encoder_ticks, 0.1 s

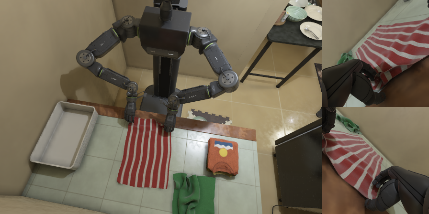R joints 78 42 -113 120 11 -69 101, 497 -109 883, 24 2 -97, 97 9 24, 37, tips 13 15 105, 18 63 105, 4 64 105, -10 64 102, -23 66 92. L joints 89 37 -120 114 32 -61 98, 505 110 879, 3 0 -100, -100 6 -3, 36, tips 13 -15 104, 18 -64 105, 3 -64 105, -11 -64 102, -23 -66 92. Torso joints 751. Base. Camera 912 128 1909, -46 -7 -89, -19 98 2
2940,2526,761,3417,2170,1260,3194,37,13,15,105,18,63,105,4,64,105,-10,64,102,-23,66,92,3064,2471,684,3344,2412,1350,3168,36,13,-15,104,18,-64,105,3,-64,105,-11,-64,102,-23,-66,92,751,0,0,2048

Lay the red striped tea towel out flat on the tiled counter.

2948,2529,766,3424,2208,1261,3183,36,13,15,105,17,64,105,4,64,105,-10,63,103,-23,66,92,3082,2462,689,3325,2513,1364,3118,37,12,-15,104,18,-64,105,3,-65,106,-11,-64,102,-23,-65,92,751,0,0,2048
